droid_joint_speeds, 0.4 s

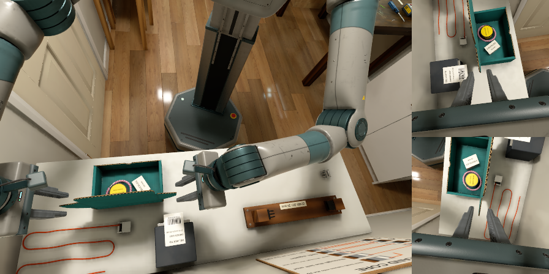R joints 82 18 -89 32 -85 84 -101, 805 -259 197, -6 13 -99, 91 41 -1, 34. L joints 56 21 -59 89 -119 79 -11, 681 15 172, 17 -39 -91, -91 -41 0, 32. Torso joints 847. Base. Camera 780 21 782, -43 2 -90, -27 95 15

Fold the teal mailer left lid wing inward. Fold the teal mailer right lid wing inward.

[-0.07, -0.01, 0.00, -0.01, -0.01, -0.08, -0.01, 0.77, -0.03, -0.05, -0.03, -0.11, -0.04, -0.08, -0.04, 0.77, 0.000, 0.000, 0.000, 0.000]
